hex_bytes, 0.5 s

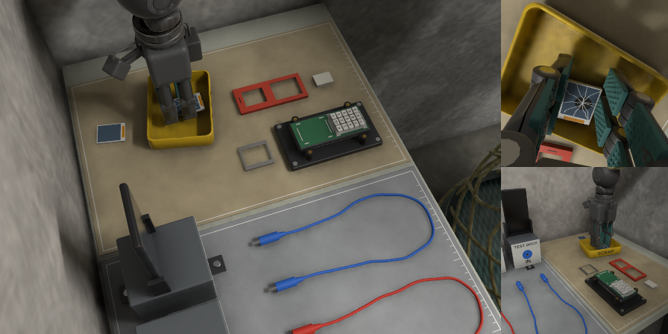R -121 624 466, 0 100 -1, -31 1 95, 33. Base. Camera 656, -1 87 49, 100 1 0

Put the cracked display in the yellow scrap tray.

8048058727F380F801C19800800800
